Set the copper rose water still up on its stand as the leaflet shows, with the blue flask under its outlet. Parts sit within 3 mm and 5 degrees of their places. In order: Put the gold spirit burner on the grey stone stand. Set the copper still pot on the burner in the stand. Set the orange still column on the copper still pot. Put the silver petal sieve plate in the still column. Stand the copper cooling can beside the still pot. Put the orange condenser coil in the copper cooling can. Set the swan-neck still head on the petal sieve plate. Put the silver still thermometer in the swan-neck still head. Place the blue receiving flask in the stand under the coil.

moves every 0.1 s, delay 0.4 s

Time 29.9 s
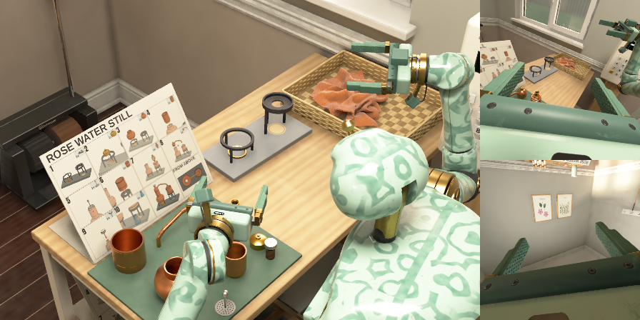C540 R560710581402507519482521404110e629775556 L497728504523506597597499477110e460770400

hold
B499498503
B498494511
R501500500 B496489523
B494484534
B493479544
B491474553
B490470561
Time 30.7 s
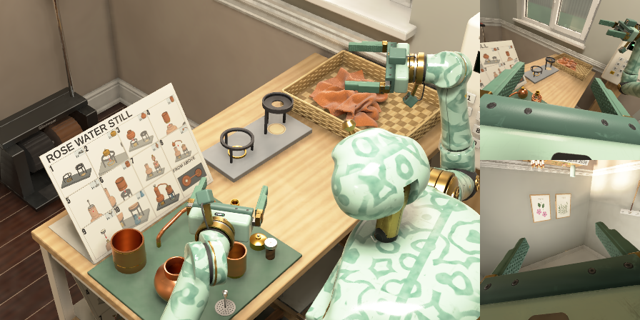C540 R559710581402507518484522404110e628775558 L497728503522506597598499479110e462770399

B489466568
L501499500 B489464573
B488462576
B488461577
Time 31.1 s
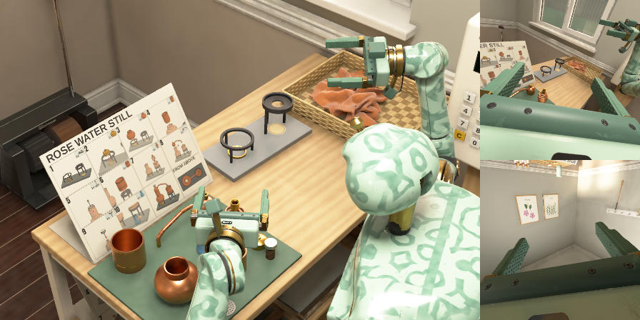C540 R546710584400507503499521402110e620775570 L497728498506506600600499494110e475770391

B488462578
B488463575
B489465571
L500500500 B490468565
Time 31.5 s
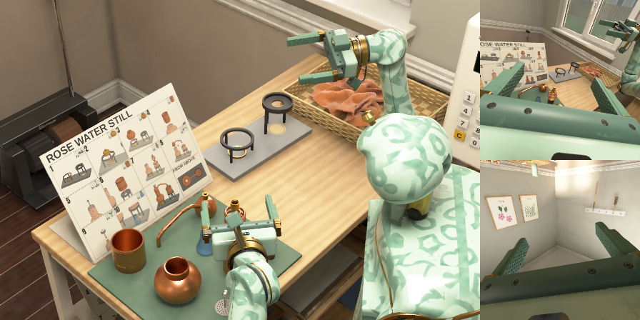C540 R526710585402507480521521405110e602775587 L498728490484506598599499516110e500770381

B490471558
B492476549
B493480540
B495486529
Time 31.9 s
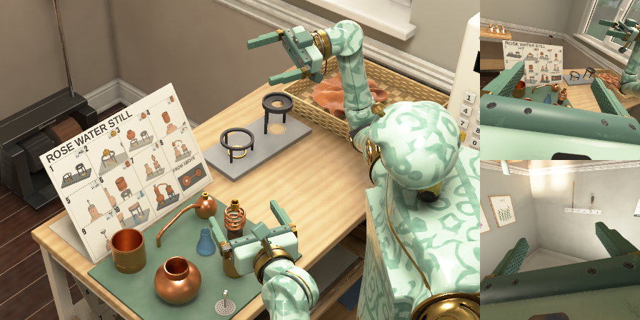C540 R507710582409507459541521412110e580775601 L501728484462507592593499538110e528770377

B497491518
hold
hold
hold
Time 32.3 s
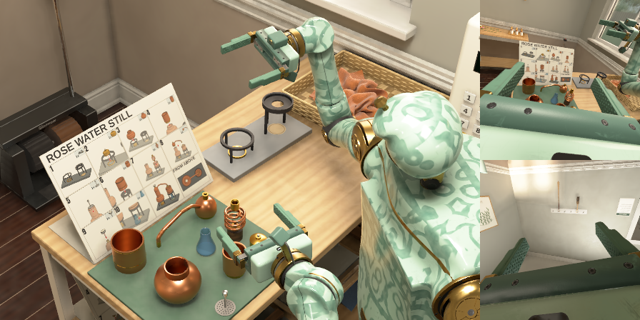C540 R496710578416507447553521418110e564775608 L504728480450507586586499550110e547770379

hold
hold
R501499500 L501499500
R501495500e503495501 L501495500e501498502
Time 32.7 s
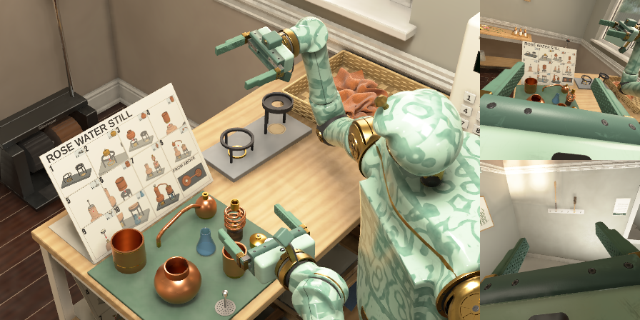C540 R494710578417507445555521419110e561775609 L504728479448507585585499552110e551770379

R502488500e506488502 L501488500e503493505
R502482500e507482502 L502482500e505487505
R502477500e507477503 L502477500e504482505
R501473500e505473505 L501473500e502478505
R501474500e504474504 L500474500e502477504
R501477500e505477502 L500477500500500501500e504479503
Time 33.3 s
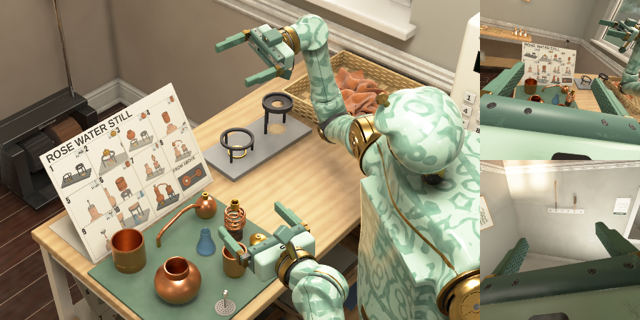C540 R495708578417507445555521419110e562772609 L504725479448507585585499552110e551769380

R500480500500500501500e505479501 L501480500e506481502
R500480500e505480501 L501481500e505481502
R500480500e504479502 L500480500e504480502
R500480500e504479502 L500480500e504480502
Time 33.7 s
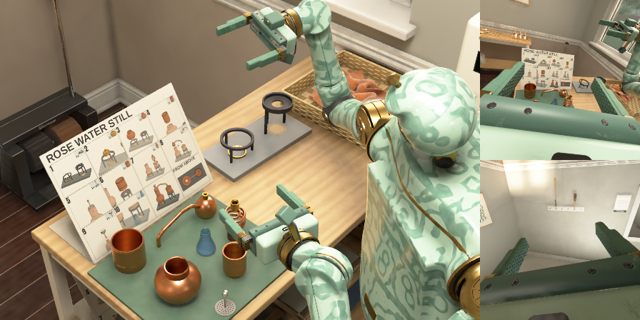C540 R495697578417507445555521419110e564761611 L505714479448507585585499552110e552759382

R500480500e503478502 L500480500e504480502
R500480500e503478501 L500480500e504480502
R500481500e504479501 L500481500500500499500e504481502
R500481499e504479501 L500482499e504481502
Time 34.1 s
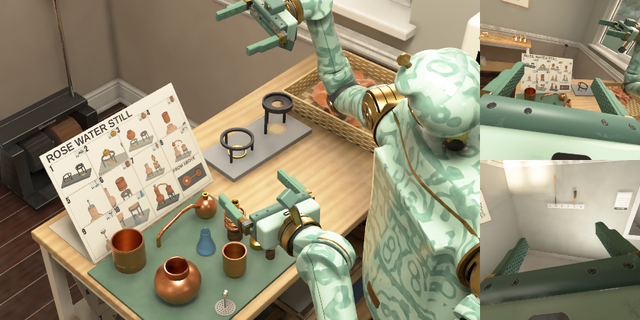C540 R495689578417507445555522419110e566751612 L505707479448506585585500552110e554751383

R500485499500500499500e504482500 L499485499e506483501
R500491500e505488498 L499490500e507488501
R500496500e503495499 L500497500
R500499500
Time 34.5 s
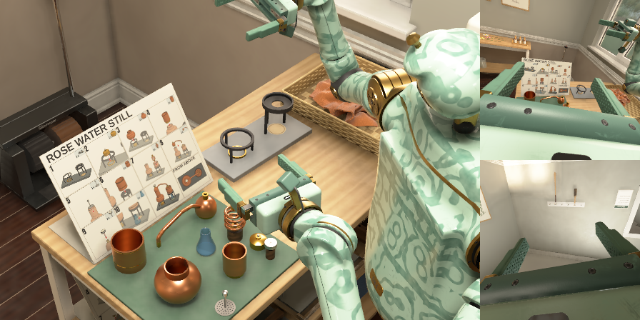C540 R495679578417507445555522419110e567742613 L504697479448506585585499552110e556742384

hold
hold
hold
hold
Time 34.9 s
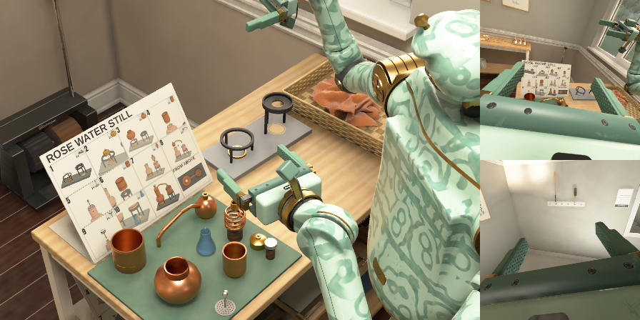C540 R495675578417507445555521419110e569737612 L504693479448506585585499552110e558737384

R500498497499499500500
R499497493497497500500
R499496487495495500500e498499500
R499494482492493499500e499498501
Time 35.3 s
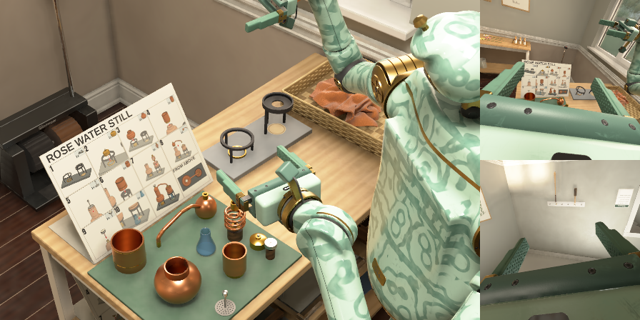C540 R494675578417507445555521419110e569737613 L504693479448507585585499552110e558737384

R499491476488490499500e497497501
R499489472485488498500e495497501
R499487469482486496500e493498500
R500485468478484494500e493497500
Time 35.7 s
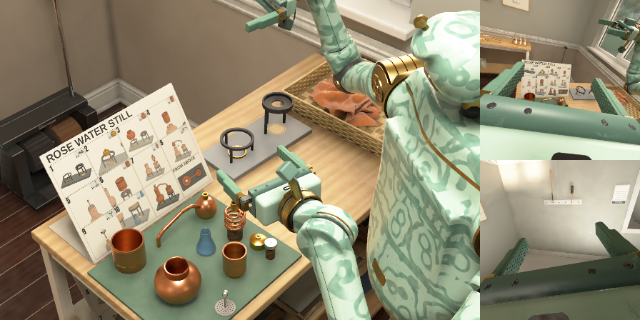C540 R494674575419505441558518421110e568737613 L504693479448507585585499552110e558737384

R501483468475482492500e494497500
R501482469471481489500e493496500
R499481472468481484500e492497500
R495482477465480480500e491496500
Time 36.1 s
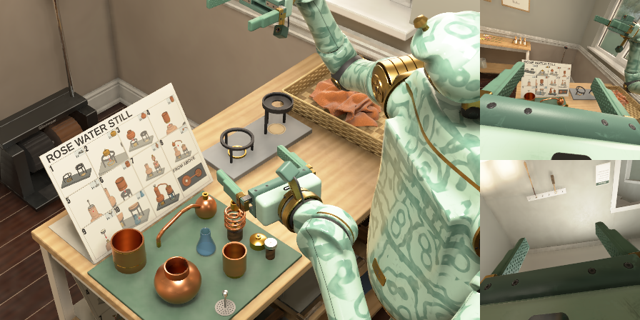C540 R493670565428496430570502428110e566735613 L504693479448507585585499552110e558737384

R489484483463481476500e491496500
R481489490461482470500e491496500
R472497495460484466500e492496500
R462509499459486461500e493495500
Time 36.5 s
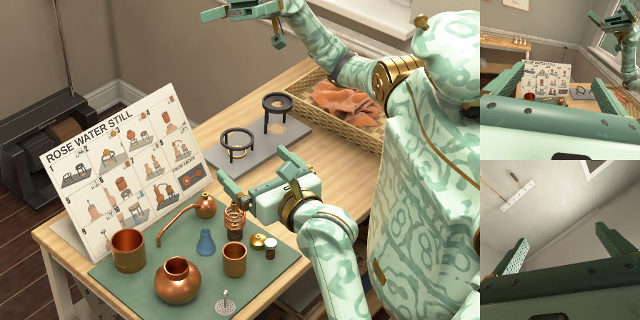C540 R493663551447475419583466456110e563733613 L504693479448507585585499552110e558737384

R453524502459489457500
R448541505460493454500
R447559506463498451500
R452577507466502449500
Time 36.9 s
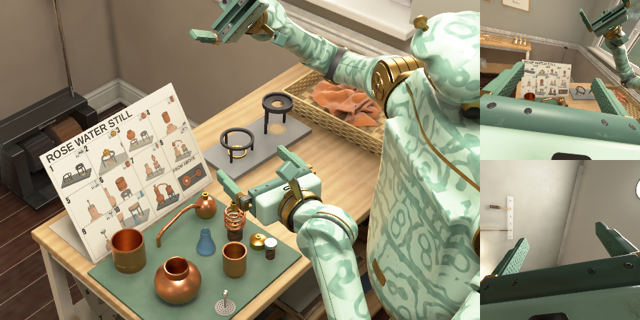C540 R485657544452449429558421517110e559730614 L504693479448507585585499552110e558737384

R461594508469507448500
R474605509474511448500e496494501
R489613512479515449500e496490503
R504609518483519453500e496490503
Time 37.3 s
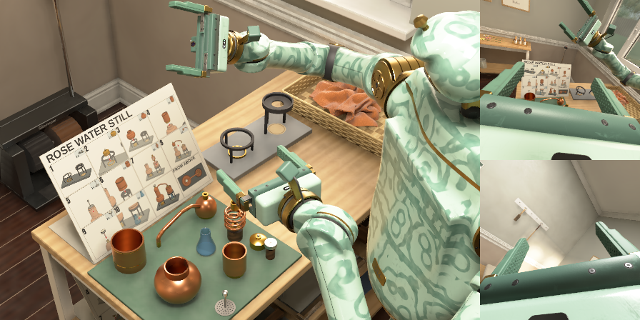C540 R466671545429452448504424564110e556728614 L504693479448507585585499552110e558737384

R513591523484522458500e495493501
R518572525484524463500e493493500
R523560524485525467500e492493499
R527551523488525470500e493495499
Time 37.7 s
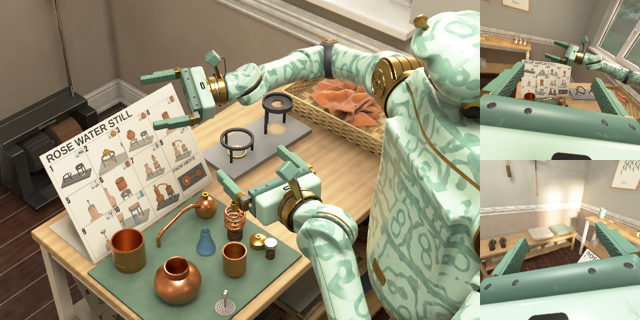C540 R451713548405502470471471591110e554726614 L504693479448507585585499552110e558737384

R529543521492523473500e493495499
R530536519495521476500e494497499
R530528517497519480500e496498499
R528521514499516483500e496498499
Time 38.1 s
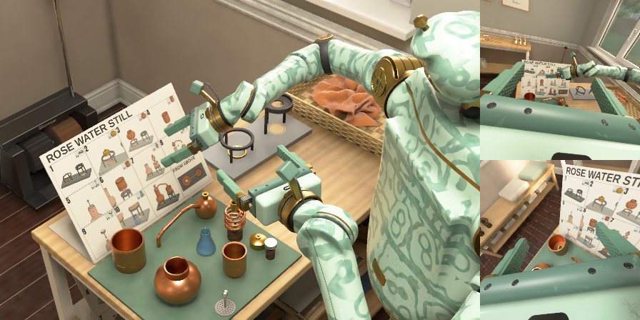C540 R459754559419558496502509600110e552723614 L504693479448507585585499552110e558737384

R524516511500513485500e496498499
R519511509500511489500
R514507507501508492500
R510504505501505494500
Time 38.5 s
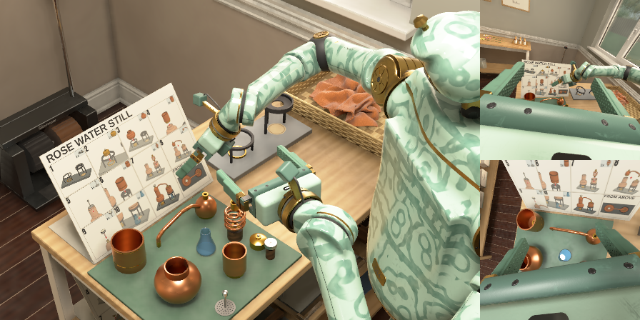C540 R472770567446583512538511592110e550721614 L504693479448507585585499552110e558737384

R506502502500503497500
R502501501
hold
hold
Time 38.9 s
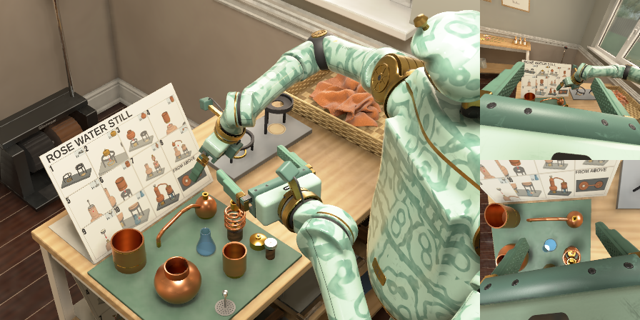C540 R480776572463591520553503585110e549720614 L504693479448507585585499552110e558737384

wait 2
R508496495498503498500
R518495489496507496480
R528503484494511495500
R535514479493513493465
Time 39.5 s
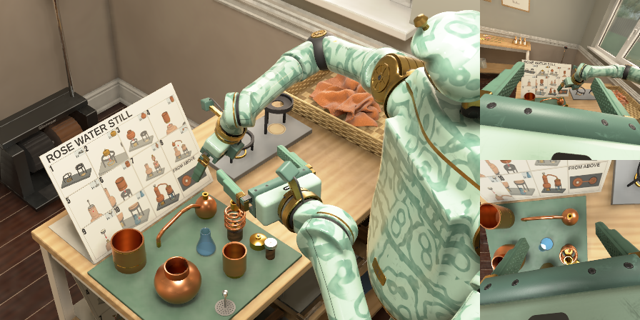C540 R482777573467592522556500583110e549720614 L504693479448507585585499552110e558737384

R536523478492514493500
R534530479492514493480
R531535481491514492500
R527538483491514492490
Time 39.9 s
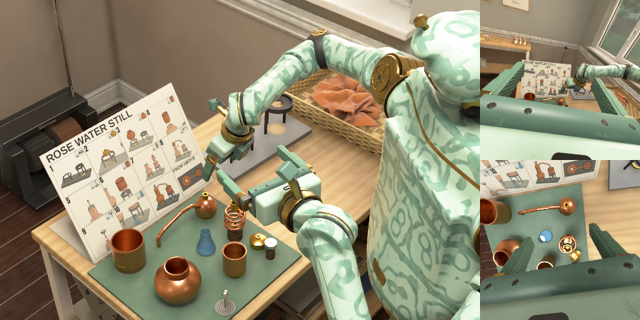C540 R487776569472594520562501579091e549719614 L504693479448507585585499552110e558737384

R521540487492514493500
R516540491492513493500
R510534494494509495500
R504525497
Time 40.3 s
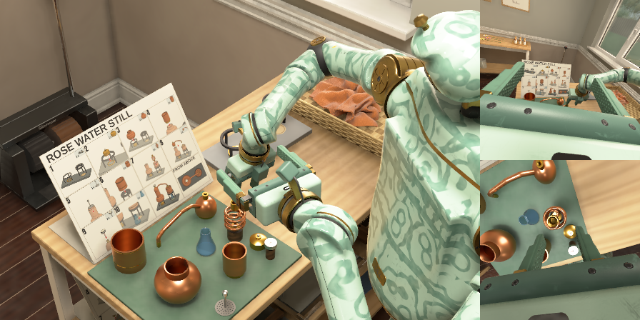C540 R504789560488599512579502562049e551725613 L504693479448507585585499552110e558737384

R501514499
R501504500500500500500
hold
hold
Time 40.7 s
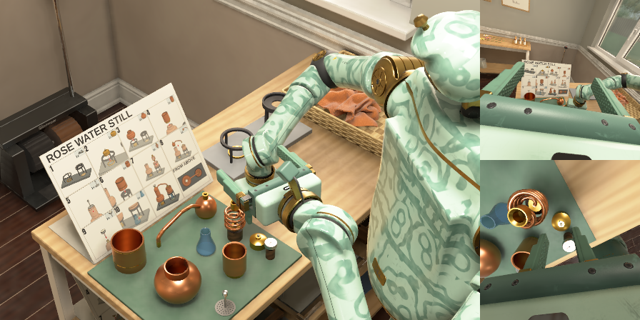C540 R511806555500600502589499546039e554732610 L504693479448507585585499552110e558737384

hold
hold
R501503500500497500500
R501506500500493500500
R501509500500488500500
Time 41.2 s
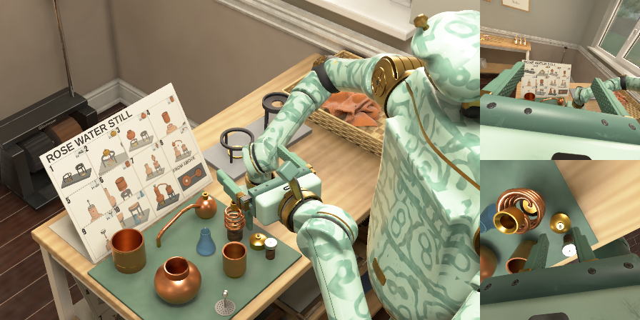C540 R512809555500600502589499545039e554734609 L504693479448507585585499552110e558737384

R501512501500486500500
R501514501500488500500
R501513500500490500500
R501513500
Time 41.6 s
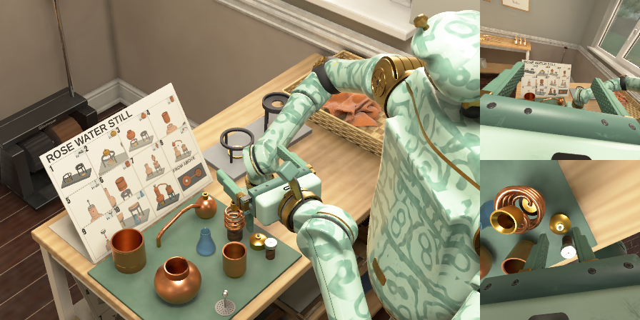C540 R512811555500600502586499552039e554735609 L504693479448507585585499552110e558737384

R500512500500498500500
R500508500
hold
hold
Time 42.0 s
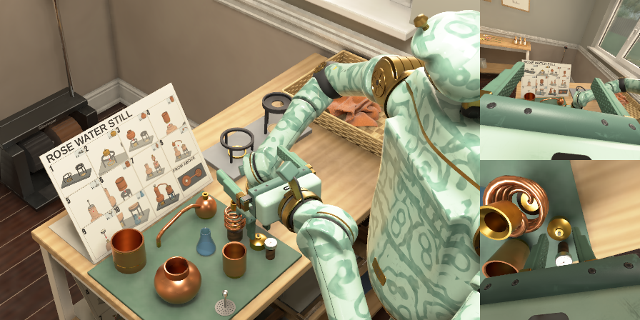C540 R512817555500600502576499565039e555737608 L504693479448507585585499552110e558737384

R500499500500500500460
hold
hold
hold
R501498501
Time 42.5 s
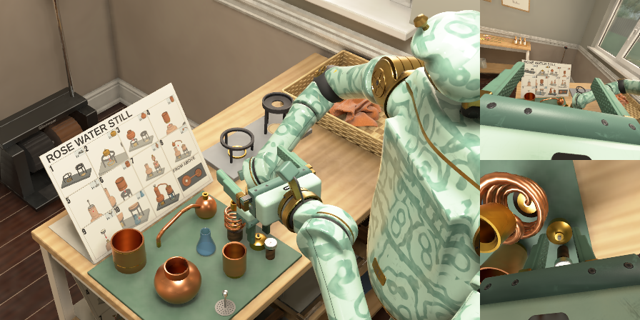C540 R512820555500600502575499566039e555739607 L504693479448507585585499552110e558737384

R505491503
R509482508
R511477521
R509476534500499500500
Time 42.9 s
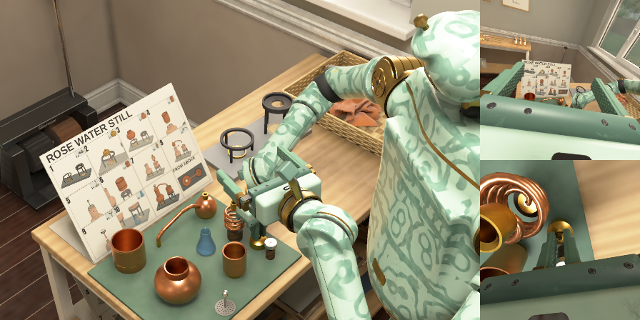C540 R512820555500600502575499566012e555739607 L504693479448507585585499552110e558737384

R504479543
R499482546500499499500
R495484547500499499500
R492486548500499500500
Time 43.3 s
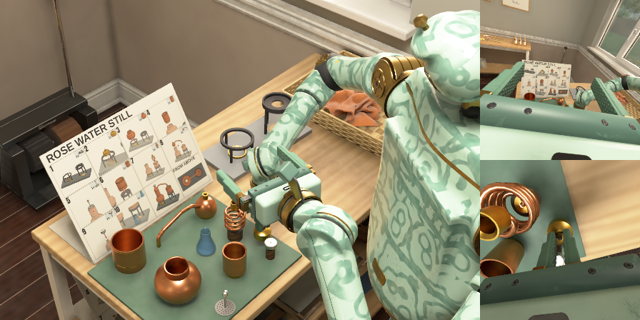C540 R515814560500600502575499566012e557731612 L504693479448506585585499552110e558737384

R491488548500499500500
R491489549500499500500
R490490549501499500500
R489491548501498500500
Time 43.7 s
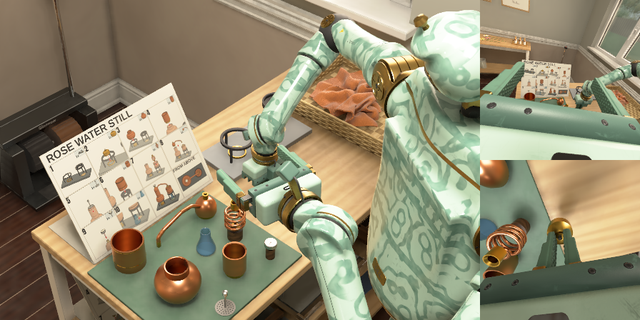C540 R515806577500600502574499567012e558709620 L504693479448506585585499552110e558737384

R488492548
R487493548
R487495548501499500500
R487496548501498500500
